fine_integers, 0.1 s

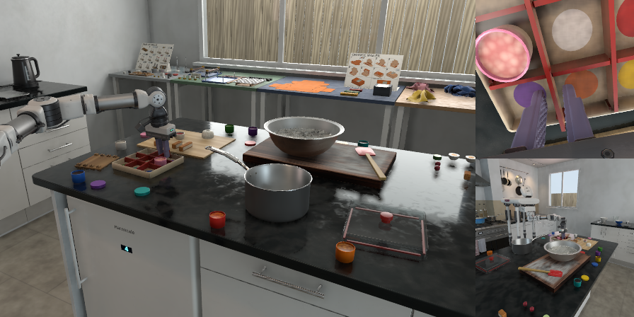R 887 -28 35, 9 0 -100, 1 100 0, 18. Base. Camera -189 -990 557, 80 48 -36, 51 -86 0
88654,-2801,3469,221,30519,-54,1842,0,0,0

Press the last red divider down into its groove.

88635,-2838,3539,232,30515,-57,42,1,-1,0
